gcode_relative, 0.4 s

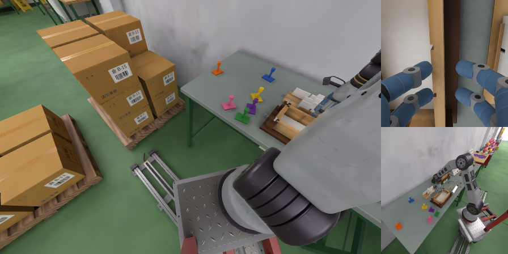R 519 -448 98, 0 1 -100, 56 -83 -1, 26, tips 19 -21 146, 18 21 146, -18 21 146, -18 -22 146. Base. Camera 292 175 519, 54 -12 -83, -21 -98 0

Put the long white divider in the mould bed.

G91 G1 X39.5 Y-76.7 Z9.0 A1.4 B1.6 C0.1 S12.9
M100 (thumb) 0.0 2.7 0.3
M100 (index) 0.0 -3.4 0.7
M100 (middle) 0.0 -3.5 0.6
M100 (ring) 0.0 4.4 0.0
